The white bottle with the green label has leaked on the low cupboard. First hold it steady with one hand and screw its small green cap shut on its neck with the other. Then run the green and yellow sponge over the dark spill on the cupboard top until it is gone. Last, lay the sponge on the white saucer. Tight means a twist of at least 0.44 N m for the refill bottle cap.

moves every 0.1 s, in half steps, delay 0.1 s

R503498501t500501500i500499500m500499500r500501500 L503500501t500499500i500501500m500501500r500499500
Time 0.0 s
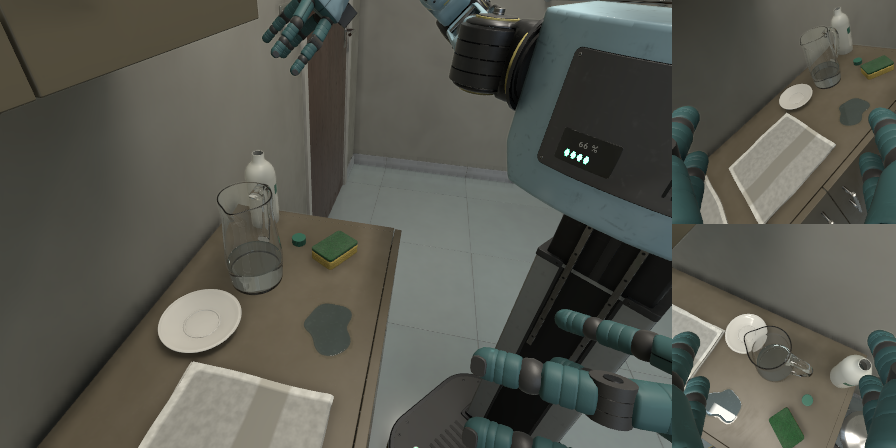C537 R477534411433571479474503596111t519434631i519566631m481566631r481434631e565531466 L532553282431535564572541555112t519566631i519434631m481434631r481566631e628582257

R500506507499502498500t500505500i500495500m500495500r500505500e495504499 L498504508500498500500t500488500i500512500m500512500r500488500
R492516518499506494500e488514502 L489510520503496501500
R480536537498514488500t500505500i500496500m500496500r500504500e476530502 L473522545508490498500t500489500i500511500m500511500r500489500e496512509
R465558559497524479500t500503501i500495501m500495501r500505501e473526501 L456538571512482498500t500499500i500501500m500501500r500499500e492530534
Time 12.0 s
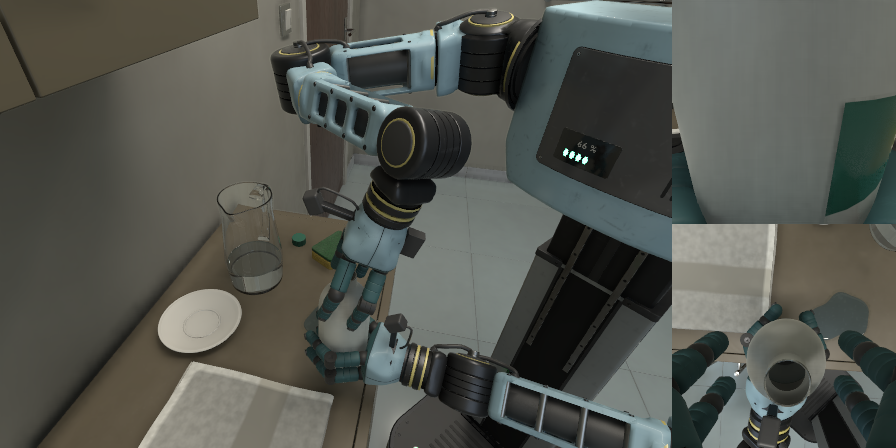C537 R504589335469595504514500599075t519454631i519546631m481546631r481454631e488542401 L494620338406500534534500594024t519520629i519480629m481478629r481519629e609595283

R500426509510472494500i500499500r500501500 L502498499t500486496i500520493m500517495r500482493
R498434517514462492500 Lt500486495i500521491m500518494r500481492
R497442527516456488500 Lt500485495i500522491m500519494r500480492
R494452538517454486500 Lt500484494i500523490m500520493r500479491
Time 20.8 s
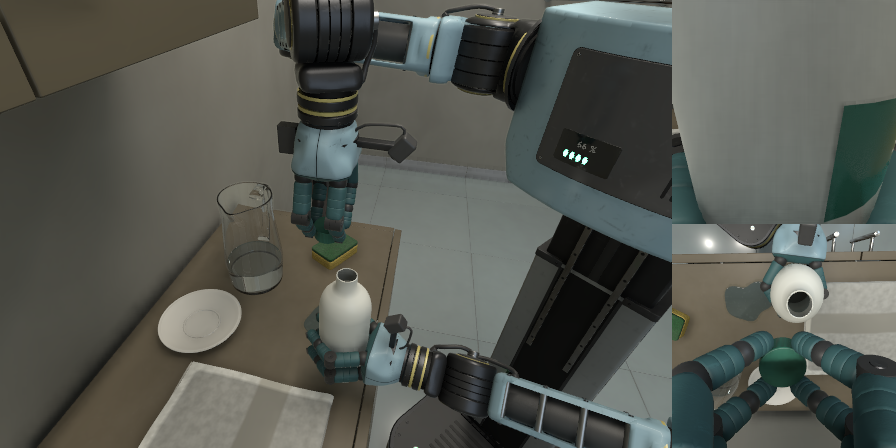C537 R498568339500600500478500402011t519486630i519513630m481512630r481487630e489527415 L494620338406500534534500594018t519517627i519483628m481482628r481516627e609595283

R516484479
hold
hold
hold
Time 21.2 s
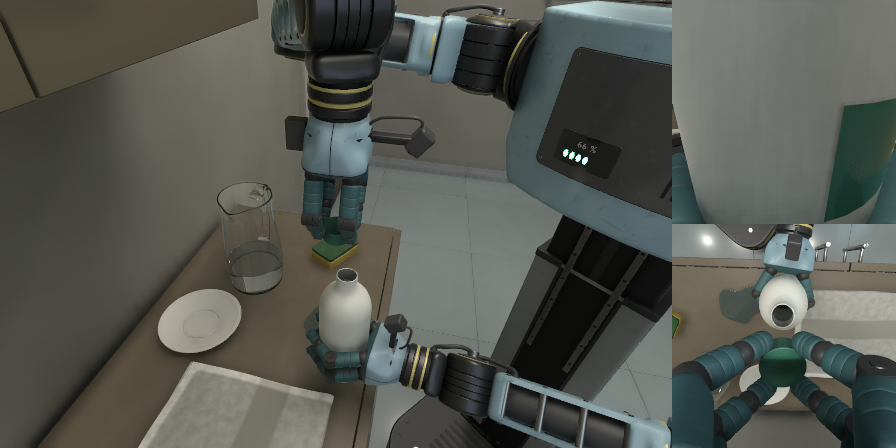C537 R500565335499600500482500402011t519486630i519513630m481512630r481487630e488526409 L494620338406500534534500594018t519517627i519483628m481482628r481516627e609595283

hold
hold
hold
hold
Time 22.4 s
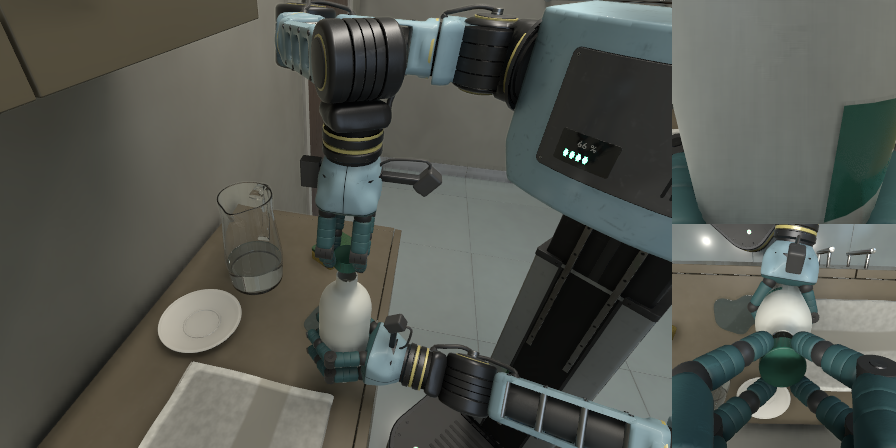C537 R504577335499600500482500402011t519486630i519513630m481512630r481487630e488529409 L494620338406500534534500594018t519517627i519483628m481482627r481516627e609595283

R504530500
R504516500500500500500
hold
Rt499503499
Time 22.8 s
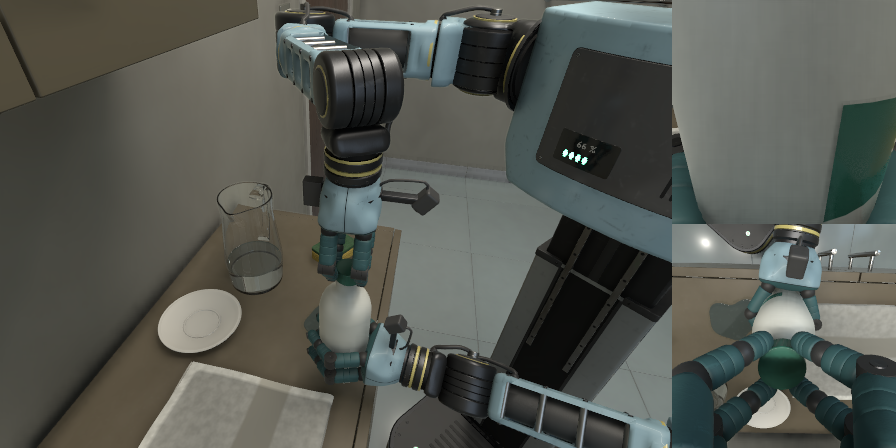C537 R504582335500600500482500402011t519485630i519513630m481511629r481487630e488531409 L494620338406500535535500594018t519517627i519483628m481482627r481516627e609595283

hold
R503500501
hold
R503502501
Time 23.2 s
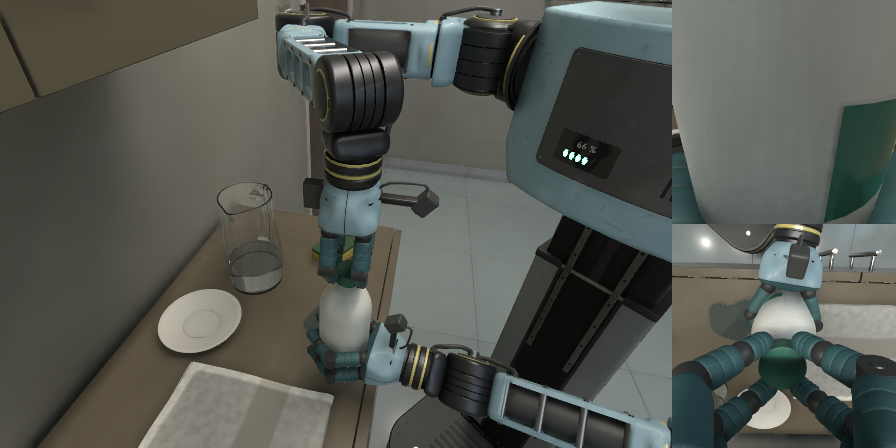C537 R504582335500600500482500402011t519485630i519513630m481512630r481487630e488531409 L494619338406499534534500594018t519517627i519483628m481482627r481516627e609595283

R504504500
R504504500500524500500
R504502500500566500500
R504500500500606500500
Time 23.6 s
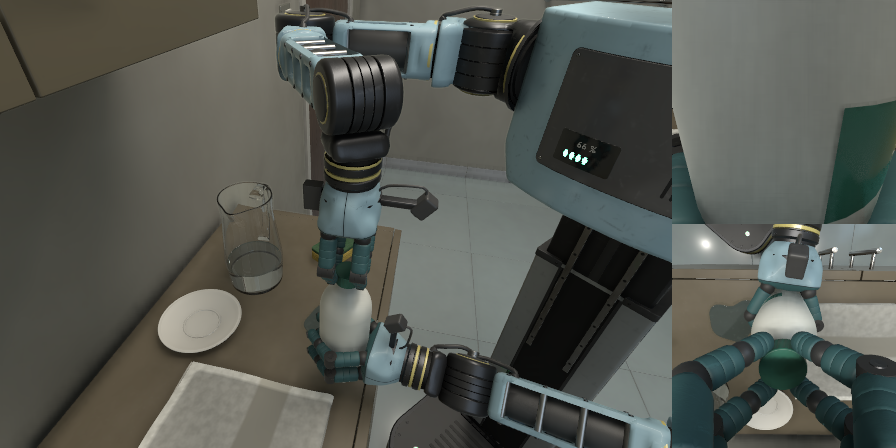C537 R504583335500600500476500403010t518486630i519513630m481512630r481487630e488532409 L494620338406499534534500594017t519517627i519483627m481482627r481516627e609595283

R504498500500630500500
R503500498500640500500
R502500499500642500500
R502500499500644500500
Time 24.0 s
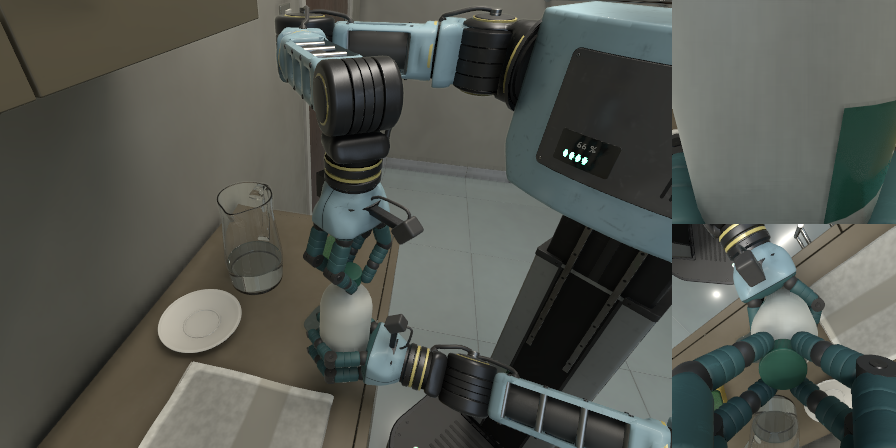C537 R504583335500600500420500440010t518486630i519513630m481512630r481487630e488532409 L494619338406499534534500594017t519517627i519483627m481482627r481516627e609595283

R503500501500644500500
R504500500500644500500
R504502500500644500500
R504504500500644500500
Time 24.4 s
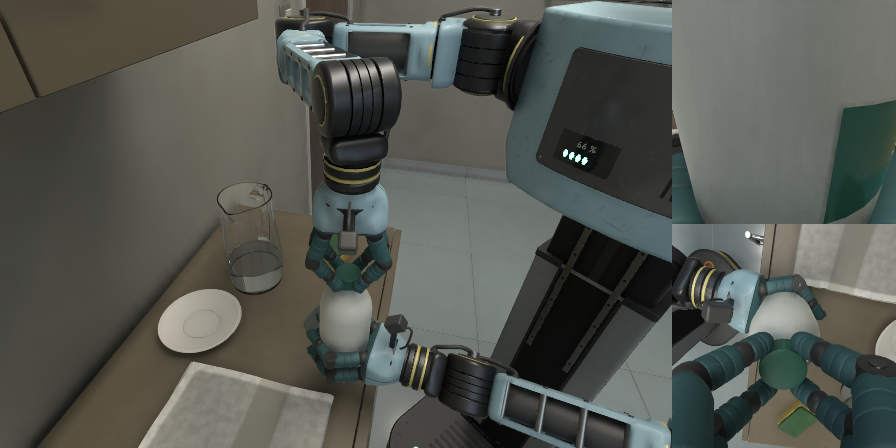C537 R504584335500600500401500514010t518486630i519512630m481512630r481487630e488533409 L494619338406499535535499594017t519516627i519483627m481482627r481516627e609595283

R504504500500646500500
R504504500500646500500
R504504500500644500500
R504502500500644500500
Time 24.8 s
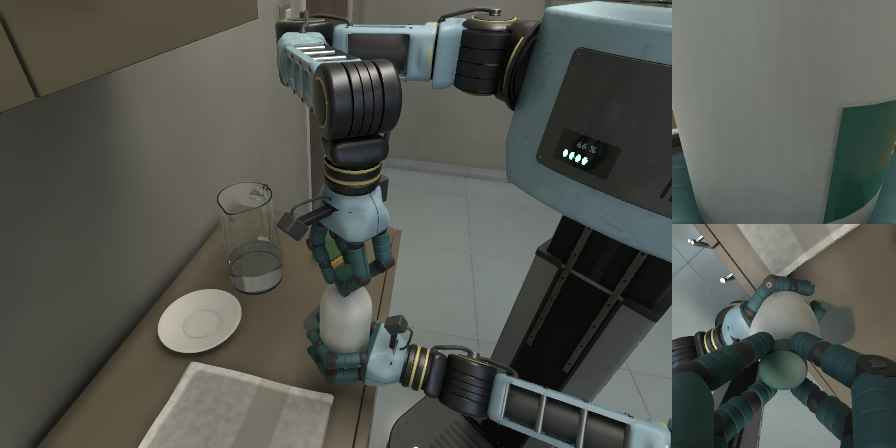C537 R504584335500600499441500581010t518486630i519512630m481512630r481488630e488534409 L494620338406499535535499594017t519516627i519483627m481482627r481516627e609595283

R504502500502644499500
R504502500502644499500
R503502498502644499500
R503502498500644500500
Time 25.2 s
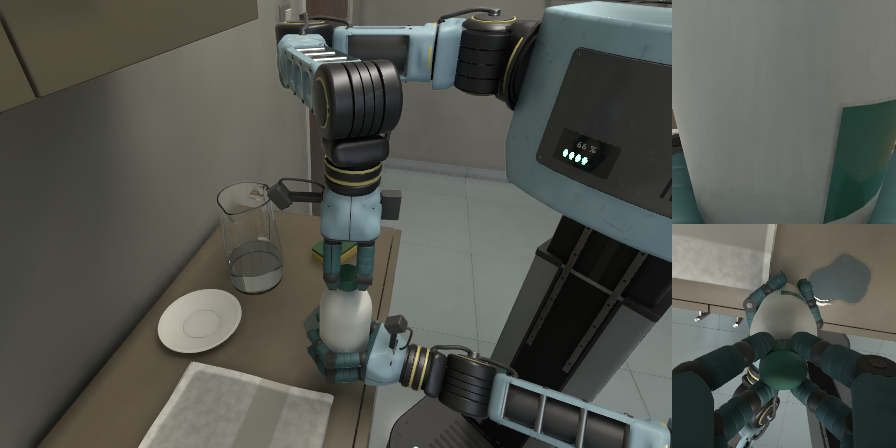C537 R504584335500600500515500599010t518486630i519512630m481512630r481488630e488535409 L494620338406499535535499594017t519516627i519483627m481482627r481516627e609595283

R502502499500644500500
R503502501500644500500
R503502501500644500500
R504502500500646500500
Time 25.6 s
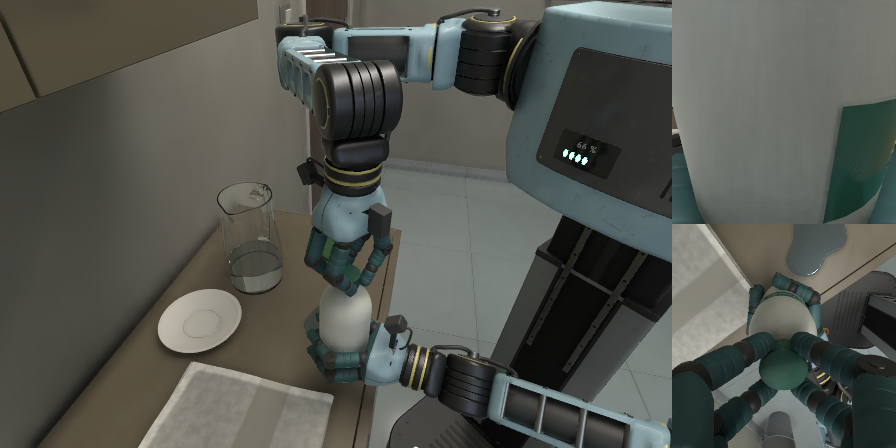C537 R504584335500600500581500559010t518486630i519512630m481512630r481488630e488535409 L494620338406499535535499594017t519516627i519483628m481482627r481516627e609595283

R504502500500646500500
R504502500500644500500
R503502501500644500500
R502502499500644500500
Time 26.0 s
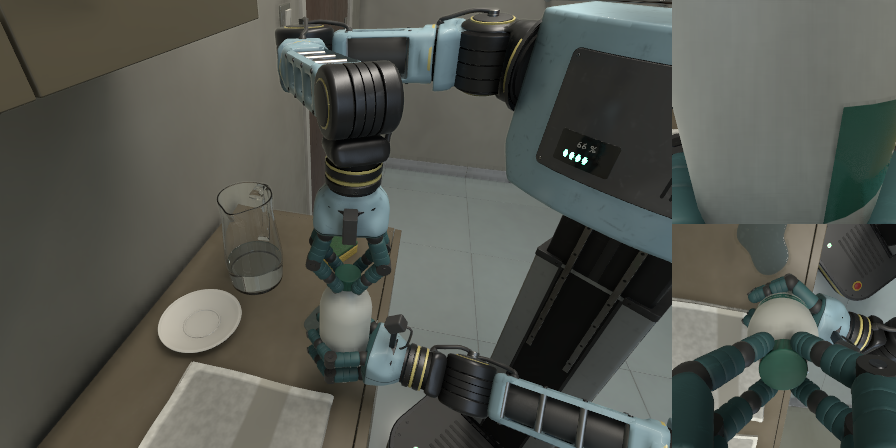C537 R504584335500600500600500494010t518486630i519512630m481512630r481488630e488536409 L494620338406499535535500594017t519517627i519483627m481482627r481516627e609595283

R502502499500644500500i499497499m499495498
R503500498500622500500
R504500500500580500500
hold
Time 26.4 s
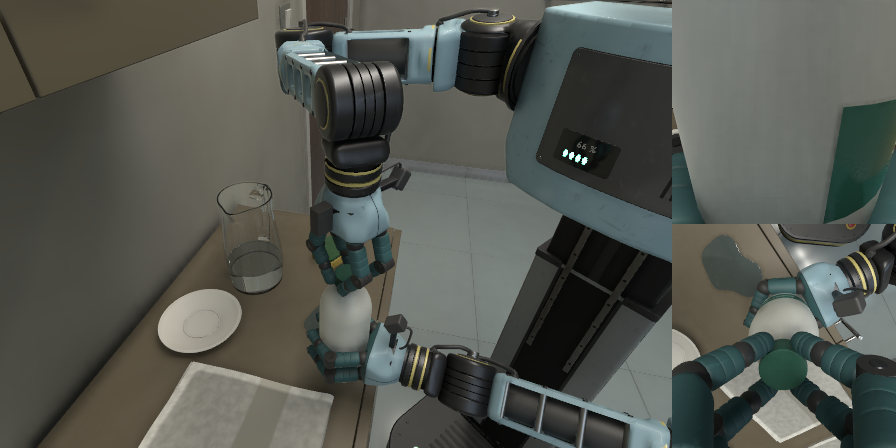C537 R504584335500600500562500422010t518486630i519512630m481512630r481488630e488537408 L494620338406499535535500594017t519516627i519483627m481482627r481516627e609595283

hold
Lt500478491i500537476
hold
Rt500502499m499497499r499503499
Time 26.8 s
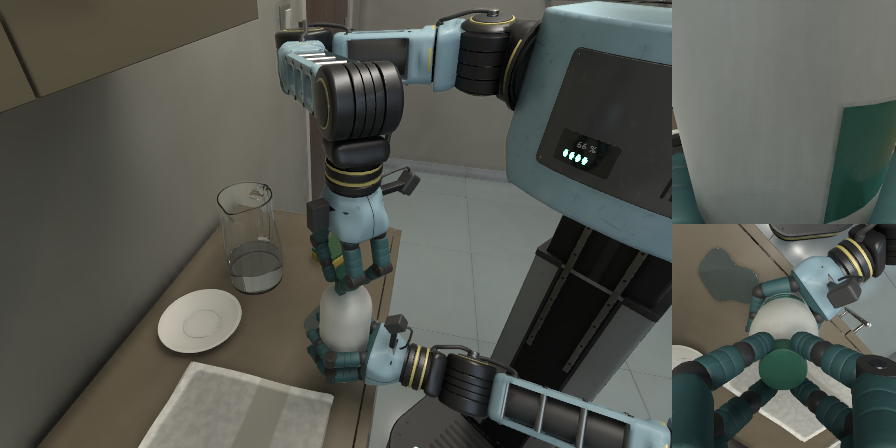C537 R504584335500600500553500416010t518486630i519512630m481512630r481488630e488537408 L494620338406499535535500594017t519517627i519483627m481482627r481516627e609595283

R503500501500496500500t500501500i500499500m500499500r500501500
R503500501500486500500t500499500i500501500m500501500r500499500
R503500501500454500500t500497500i500503500m500503500r500497500
R504500500500418500500t500495500i500504500m500505500r500496500
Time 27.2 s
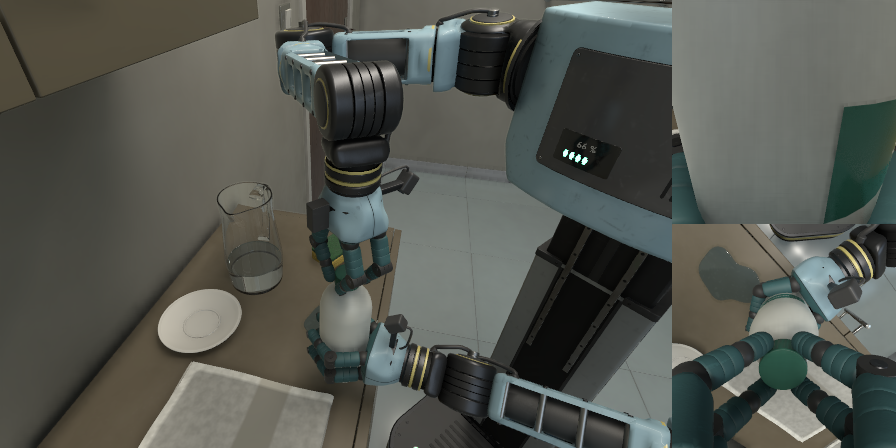C537 R504584335500600500557500417012t519485630i519513630m481513630r481487630e488537409 L494620338406499535535500594017t519517627i519483627m481482627r481516627e609595283

R504500500500386500500t500496500m500504500
R504500500500370500500i500502500r500498500e500494500
R503498498500362500500
R502498499500360500500i500502500m500502500r500498500
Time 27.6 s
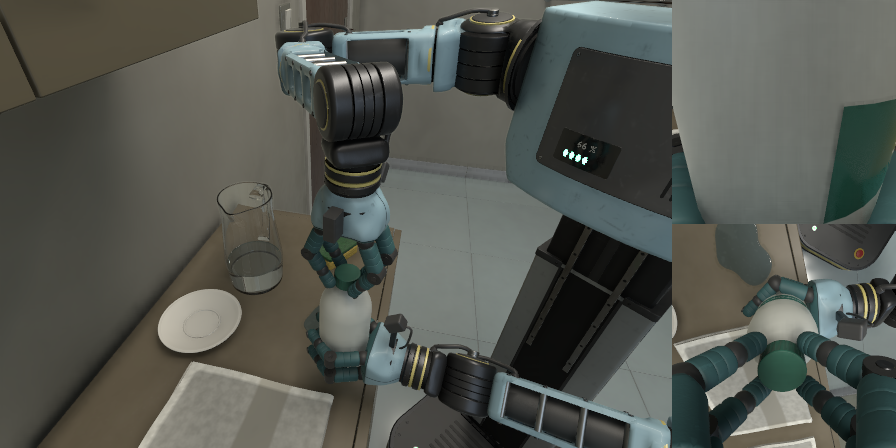C537 R504584335500600500593500463020t519481630i519517630m481517630r481483630e488537409 L494619338406499534534500594017t519517627i519483627m481482627r481516627e609595283

R502498499500360500500t500499501i500503501m500503501r500497501
R503498501500360500500i500503501m500503501
R504498500500360500500t500499501i500503501m500503501
R504498500498360501500t500499500r500498500
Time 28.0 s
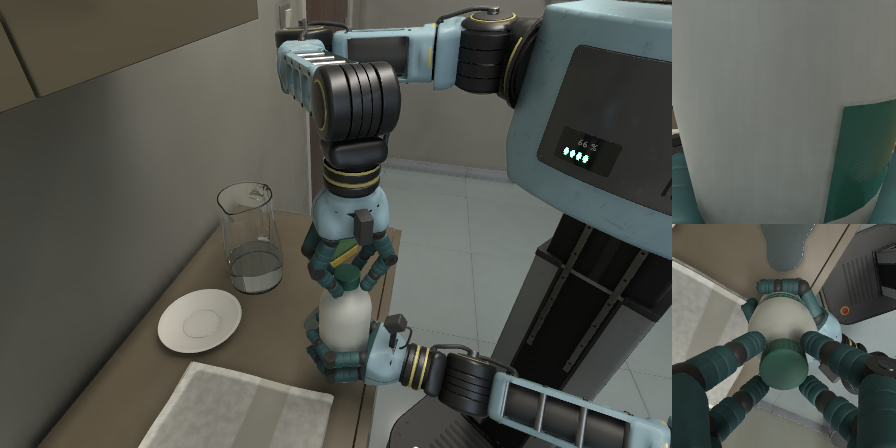C537 R504584335500600500592499538023t519480631i519519631m481519631r481481631e488537409 L494620338406500534534500594017t519517627i519483627m481482627r481516627e609595283

R504498500498360501500
R503498501498360501500r500499500
R503498501501360502500e498494501
R503500501501360502500
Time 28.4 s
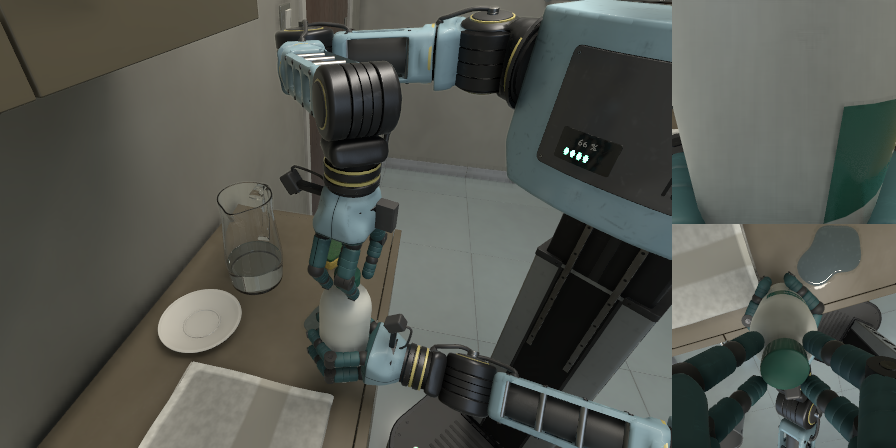C537 R504584335500600500540500592025t519479631i519521631m481521631r481479631e488537409 L494620338406500534534500594017t519517627i519483627m481482627r481516627e609595283

R504500500501360502500
R504498500500360500500
R504498500500360500500
R503498501500360500500
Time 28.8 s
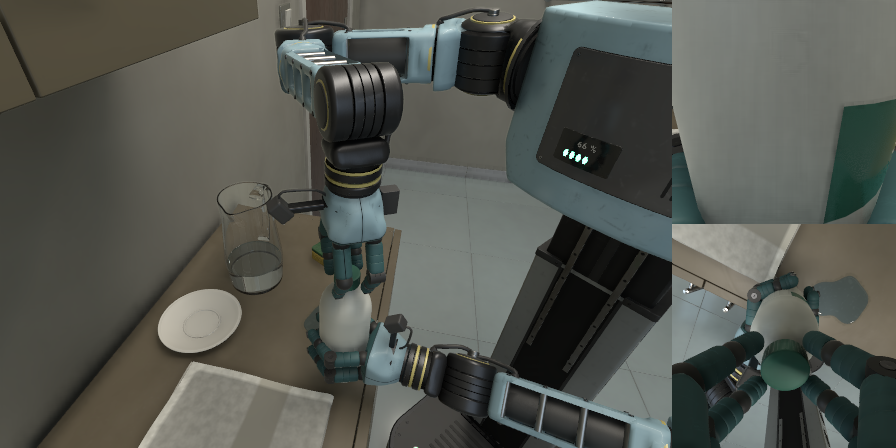C537 R504584335500600500465500594025t519479631i519521631m481521631r481479631e488536409 L494620338406500534534500594017t519517627i519483627m481482627r481516627e609595283

R502498499500360500500
R502498499500360500500
R503498498500360500500e499492498
R504500500500360500500
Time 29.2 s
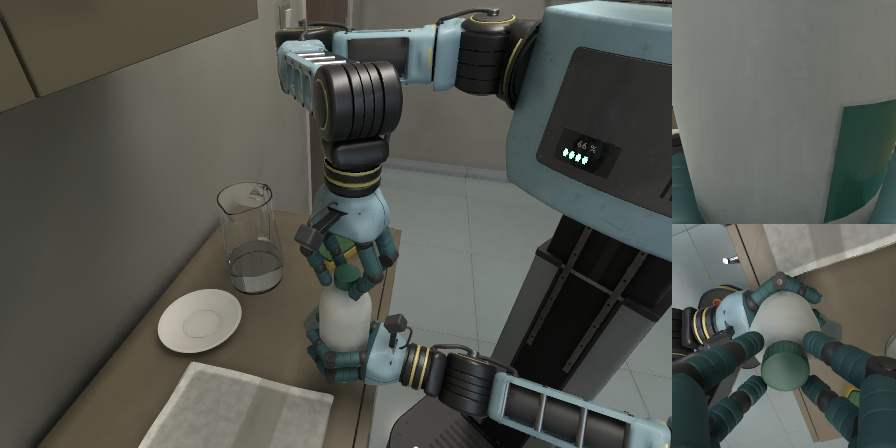C537 R504584335500600500410500543025t519479631i519521631m481521631r481479631e488537408 L494620338406500534534500594017t519517627i519483627m481482627r481516627e609595283

R504498500500360500500
R503498501500360500500
R503498501500360500500
R503500501500360500500
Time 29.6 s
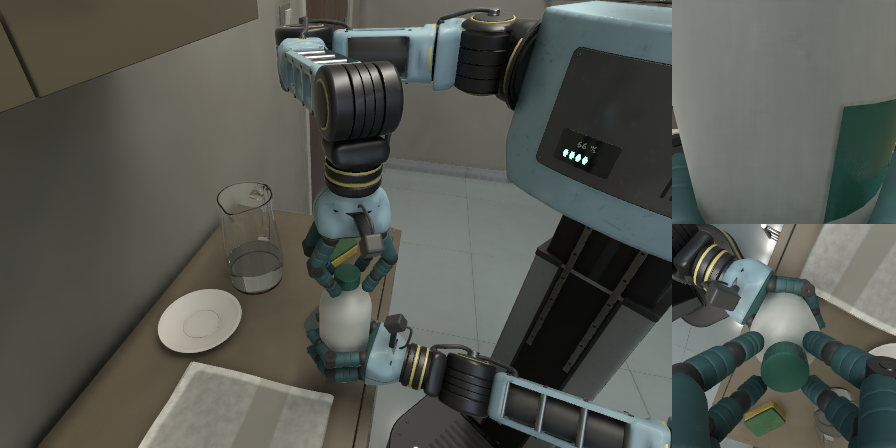C537 R504584335500600500405500469025t519479631i519521631m481521631r481479631e488536409 L494620338406500534534500594017t519517627i519483627m481482627r481516627e609595283

R503500501500360500500
R504498500500360500500
R504498500500360500500
R504498500500368500500
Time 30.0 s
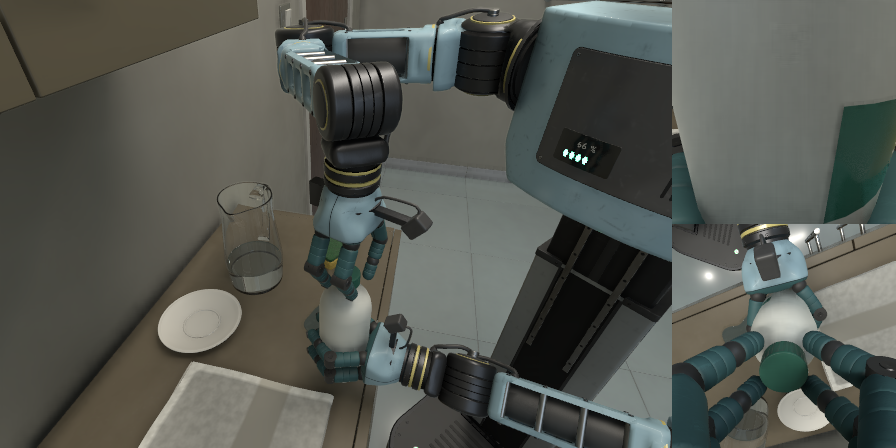C537 R504584335500600500453500412025t519479631i519521631m481521631r481479631e488536409 L494620338406500534534500594017t519517627i519483627m481482627r481516627e609595283

R503498498500402500500e499494498
hold
hold
hold
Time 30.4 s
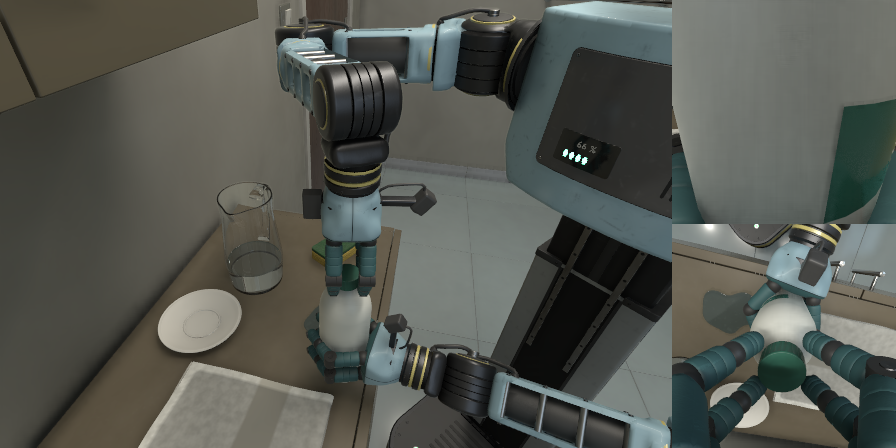C537 R504584335500600500501500400025t519479631i519521631m481521631r481479631e488536409 L494620338406500534534500594017t519517627i519483627m481482627r481516627e609595283

R503500501
hold
hold
R504500500t500505500i500495500m500495500r500505500
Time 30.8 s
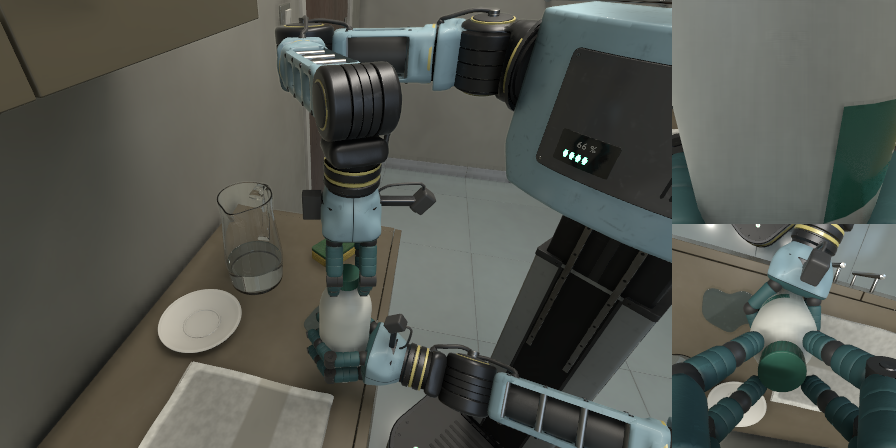C537 R504584335500600500504500400025t519479631i519521631m481521631r481479631e488536409 L494620338406500534534500594017t519517627i519483627m481482627r481516627e609595283

R504502500500502500500
R504502500500504500500i500495500m500495500r500505500
R503502501500510500500t500505500i500495500m500495500r500505500
R503500501500538500500t500505500i500495500m500495500r500499500
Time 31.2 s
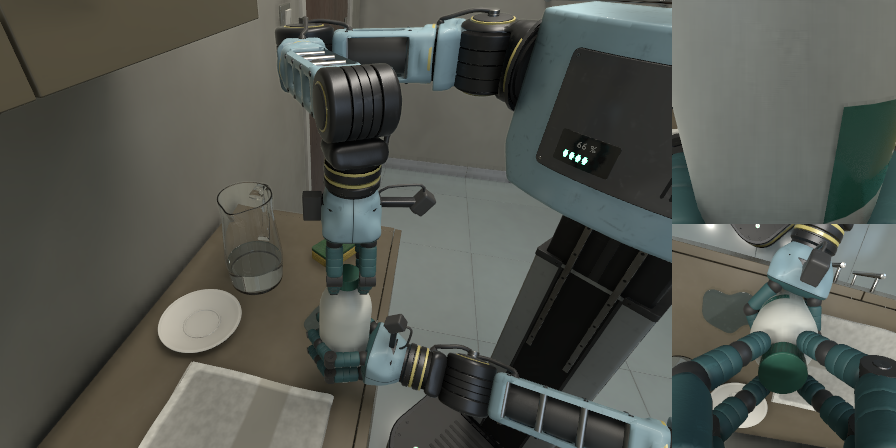C537 R504585335500600500503500400016t519484631i519516631m481516631r481483631e488536409 L494620338406500534534500594017t519517627i519483627m481482627r481516627e609595283

R504500500501572502500t500502500i500496499m500496499r500504499
R503498498501600502500t500508496i500486493m500484493r500516493
R503498498500614500500t500514492i500478488m500476487r500525488
R502498499500620500500t500514493i500478488m500476487r500524488
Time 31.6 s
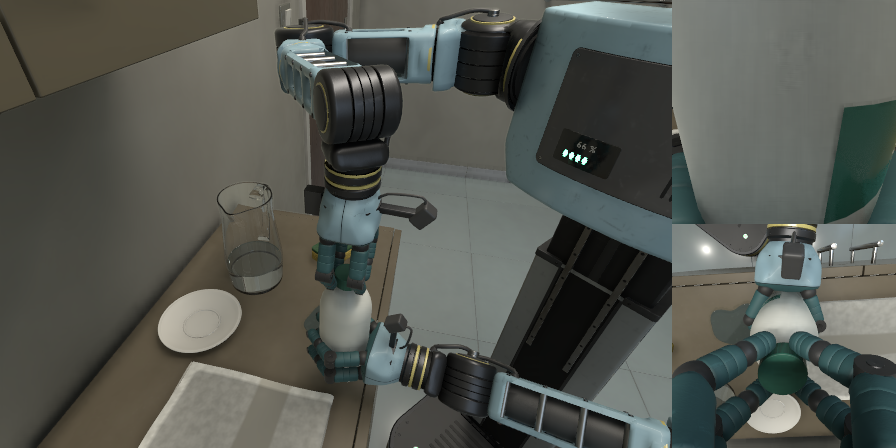C537 R504585335500600500466500406006t519488630i519511630m481512630r481486630e488536409 L494619338406499534534500594017t519517627i519483627m481482627r481516627e609595283

R503498501500622500500t500514493i500478487m500476486r500525486
R503498501500624500500t499516492i500474484m500472483r500530482
R504496500498624501500m500471482r500531481
R504496500498624501500e500494500
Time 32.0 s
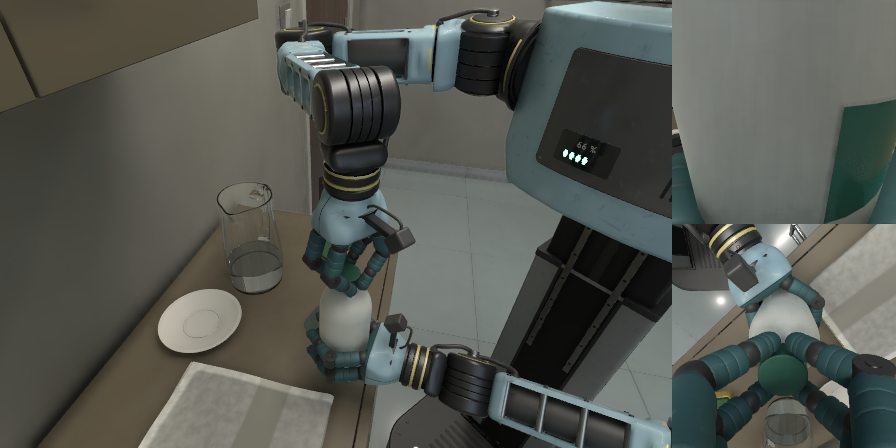C537 R504585335500600500415500447001t519491628i519508629m481511630r481488630e488537409 L494619338406500534534500594017t519517627i519483627m481482627r481516627e609595283

R504496500500624500500r500529482
R504496500500624500500t499514493i500476485m500472483
R504496500500624500500r500529483
R504496500500624500500
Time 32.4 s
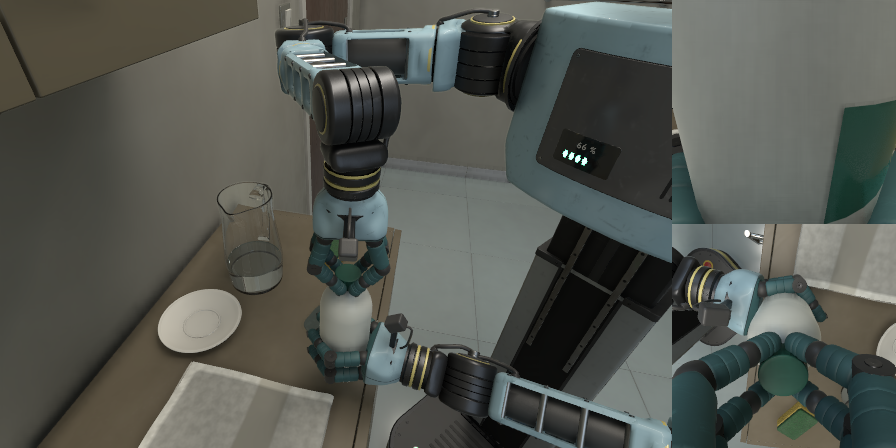C537 R504585335500600500401500512001t519491628i519508629m481511630r481488630e488536409 L494619338406499535535500594017t519517627i519483627m481482627r481516627e610596283

R504496500500624500500
R504496500500624500500
R504496500500624500500
R504496500500624500500
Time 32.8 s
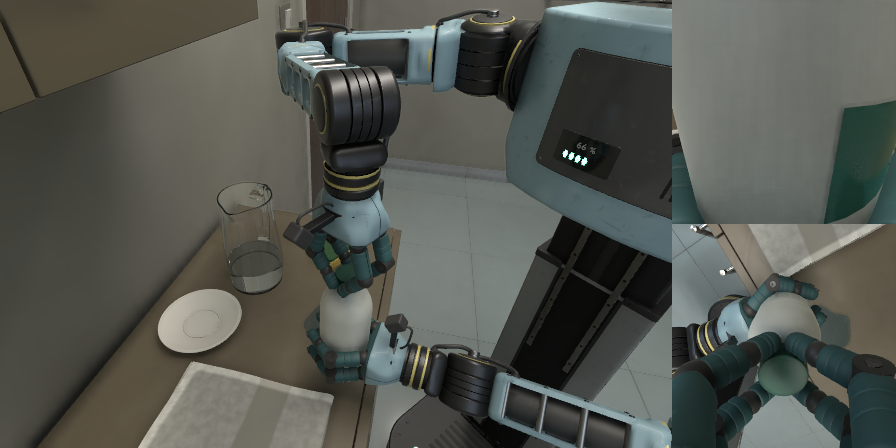C537 R504585335500600500431500572001t519491628i519508629m481511630r481488630e488537409 L494619338406499535535500594017t519517627i519483627m481482627r481516627e610596283

R504496500500624500500t499513493i500477486r500528483e500494496
R504494500500624500500
R504494500500624500500
R504494500500624500500t499514492i500476485m500472483
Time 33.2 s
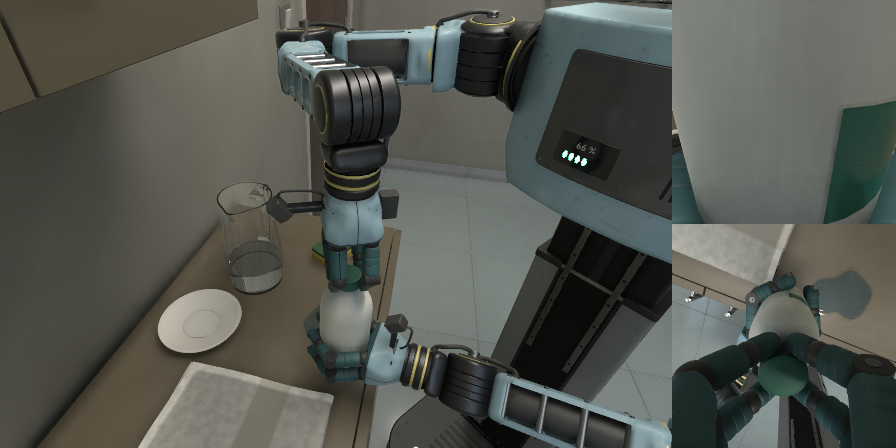C537 R504586335500600500483500598001t519491628i519508628m481511630r481488630e488537409 L494619338406499535535500594017t519517627i519483627m481482627r481516627e610596283

R503494498500624500500
R503496498501624502500
R503496498500622500500t499516492i500476484m500471482r500527483
R504498500500474500500 L503498501500500500500
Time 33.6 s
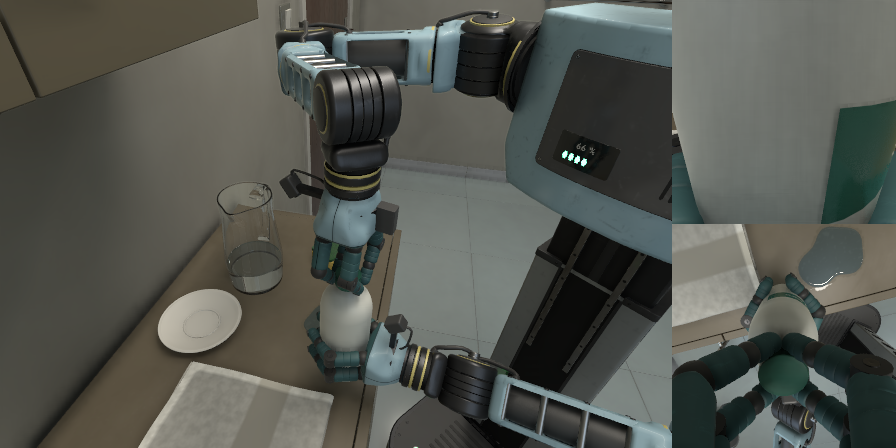C537 R504585335500600500554500584000t519491628i519506628m481511630r481491629e488537409 L494619338407500536536499593017t519516627i519484627m481483627r481516627e609595282

R503498501
L502498499
hold
hold
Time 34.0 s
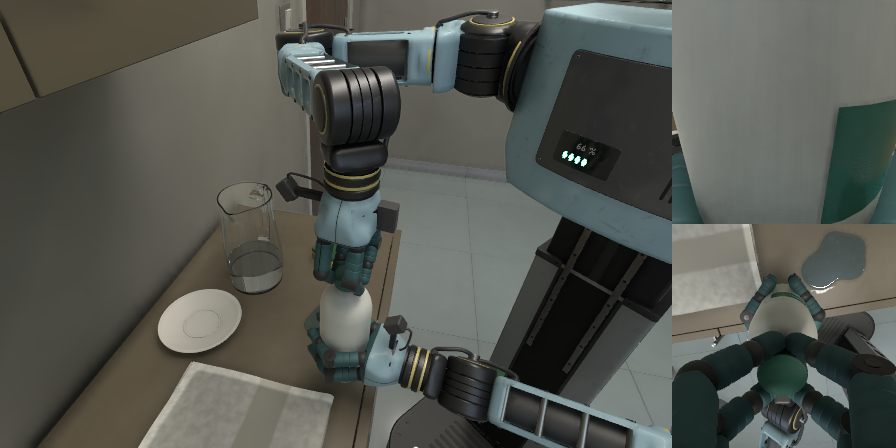C537 R504586335500600500537500593000t520493627i519508628m481508629r481489629e488538409 L494619338407499537537499593015t519516627i519485627m481484627r481515627e608595281

R504498500500484500500t499511494i500476486m500476485r500526485
R504498500500470500500t499495501i500494497m500495496r500508496
R503496498500460500500t499473504i500523503m500524503r500480502
R502496499501458502500t499465505i500537503m500538503r500466502
